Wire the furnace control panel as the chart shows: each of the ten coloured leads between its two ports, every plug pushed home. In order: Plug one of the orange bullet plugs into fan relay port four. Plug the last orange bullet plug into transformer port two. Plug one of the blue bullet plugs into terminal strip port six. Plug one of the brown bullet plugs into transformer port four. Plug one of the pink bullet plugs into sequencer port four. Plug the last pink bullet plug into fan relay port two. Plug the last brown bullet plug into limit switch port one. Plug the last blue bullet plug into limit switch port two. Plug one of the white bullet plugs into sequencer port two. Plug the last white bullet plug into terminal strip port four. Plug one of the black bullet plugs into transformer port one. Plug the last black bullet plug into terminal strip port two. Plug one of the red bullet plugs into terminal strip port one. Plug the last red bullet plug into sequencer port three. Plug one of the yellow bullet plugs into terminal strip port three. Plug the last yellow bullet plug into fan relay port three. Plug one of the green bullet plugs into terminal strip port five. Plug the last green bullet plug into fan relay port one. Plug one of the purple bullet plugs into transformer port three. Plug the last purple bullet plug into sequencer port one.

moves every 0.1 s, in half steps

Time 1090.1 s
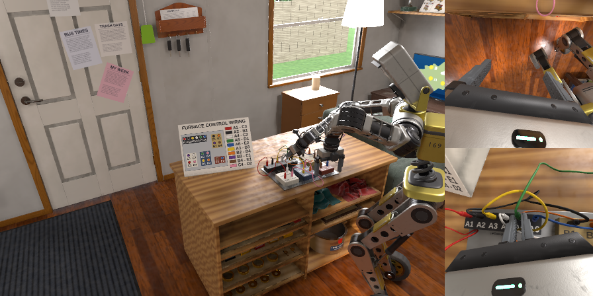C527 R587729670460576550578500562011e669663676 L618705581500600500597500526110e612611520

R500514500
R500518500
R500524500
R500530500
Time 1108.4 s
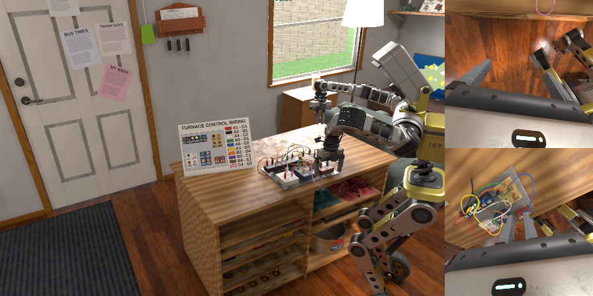C527 R634685685499597477600503507019e703648706 L618705580500600500597500526110e612611520

R547500572473528496500
R546500573473528496500
R547500575473528496500
R549500573474528498500e552500509
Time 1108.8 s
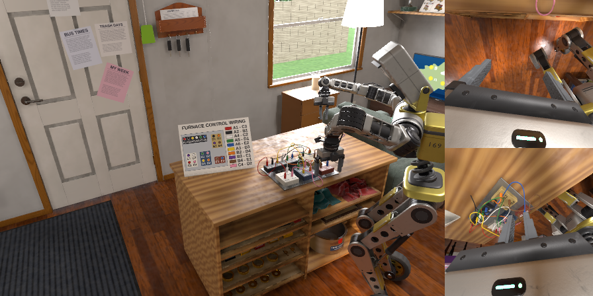C527 R644685701494591458599499486019e715651709 L618705581500600500597500526110e612611520

R550500575474528500500
R549500578476530504500
R550512575476530504500
R547526572477530505500
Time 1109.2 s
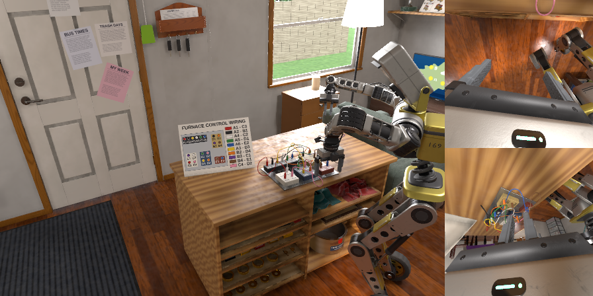C527 R655687717481581445593497464019e725652711 L618705581500600500597500526110e612611520

R541550562478530507500
R532572548479532509538
R521588532481532510500
R512596521484532513500
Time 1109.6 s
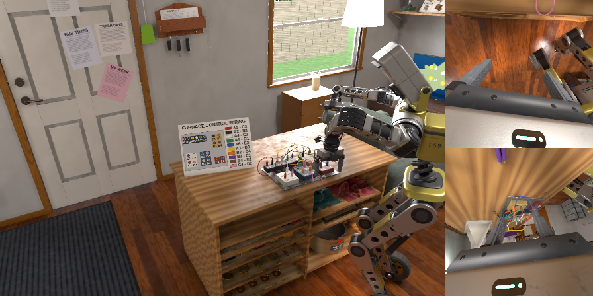C527 R661703727462570439583496444057e732658710 L618705581500600500597500526110e612611520

R507602514487532516500
R508604512488532518500e527534490
R507594510490528514500
R504576507493522512500
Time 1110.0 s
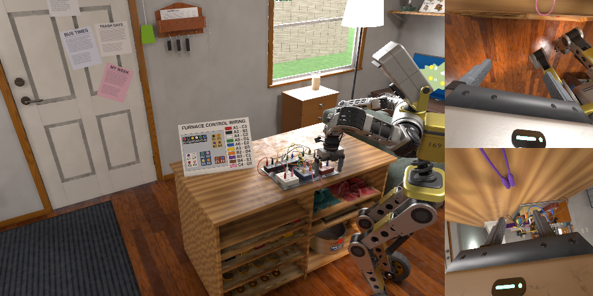C527 R662724729442560444569499428057e737665708 L618705581500600500597500526110e612611520

R501554502496514508500
R500534500
R499518498
R500508500
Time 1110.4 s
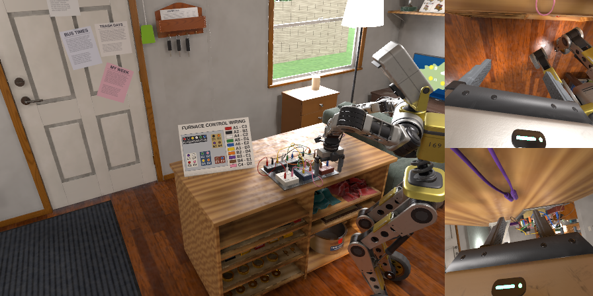C527 R662730729438557446566500425057e737670707 L618705581500600500597500526110e612611520

hold
R500500500
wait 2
R500502500500500500460
R504508502500498500460
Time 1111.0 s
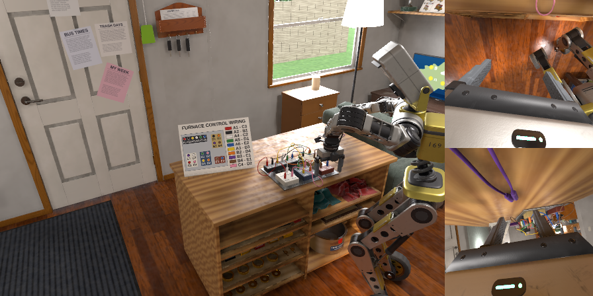C527 R662731729438557446566500425046e736670707 L618705581500600500597500526110e612611520

R509516506500498500467
R510522508
R510528508500498500500
R509532506
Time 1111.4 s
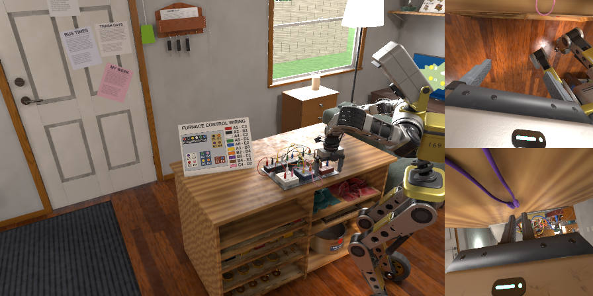C527 R664734731439557445567500425013e733673706 L618705581500600500597500526110e612611520

R507534507
R506528506
R503520501
R500512500
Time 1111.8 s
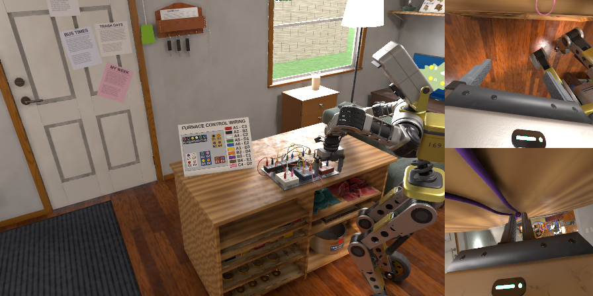C527 R665741732439557445567500426013e727677704 L618705581500600500597500526110e612611520

hold
hold
hold
R500502500500500500487
